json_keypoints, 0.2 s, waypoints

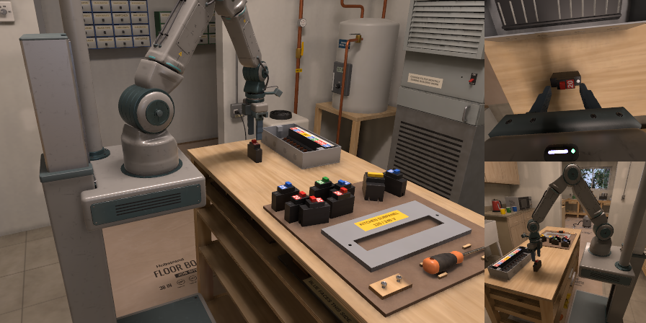R 471 189 98, 1 1 -100, -1 -100 -1, 56. Base. Camera -120 -970 521, 39 84 -38, 91 -42 0
{"arm": {"points": [469.7, 188.1, 218.4, 471.6, 226.7, 98.7, 470.6, 151.1, 98.1]}, "base": [0.0, 0.0, 0.000]}

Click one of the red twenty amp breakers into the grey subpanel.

{"arm": {"points": [467.3, 188.0, 189.2, 469.0, 226.3, 69.4, 468.0, 150.7, 69.1]}, "base": [0.1, 0.0, 0.000]}
